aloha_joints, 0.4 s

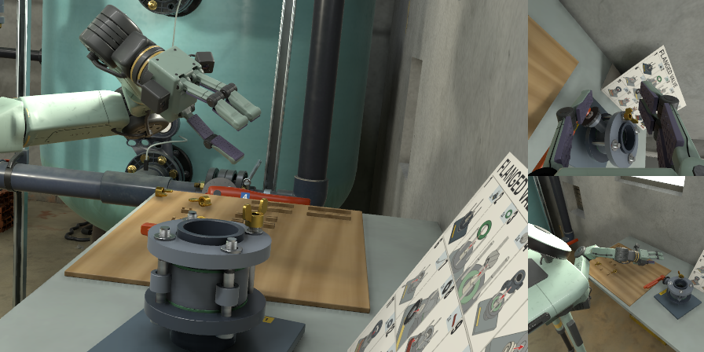R joints -55 90 57 138 -60 -81 58, 702 -133 232, 83 -33 -45, 20 -59 79, 65. Torso joints 581. Base. Camera 827 -1082 376, -9 98 -20, 99 10 8
[-0.957, 1.573, 0.993, 2.412, -1.045, -1.406, 1.011, 0.54, 0.581, 0.000, 0.000, 0.000]

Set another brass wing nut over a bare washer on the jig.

[-1.067, 1.503, 0.773, 2.319, -1.405, -1.652, 0.499, 0.54, 0.578, 0.000, 0.000, 0.000]
